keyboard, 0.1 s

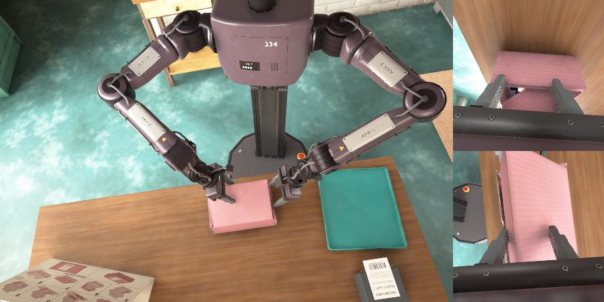R -118 1067 414, 44 90 -3, 7 -7 -99, 61. L 33 1127 423, -51 86 -6, 10 -1 -100, 70. Base. Camera 1207, -11 88 47, 99 12 0

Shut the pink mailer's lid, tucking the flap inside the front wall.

R> a2 f5 w2 k2 e1 x1
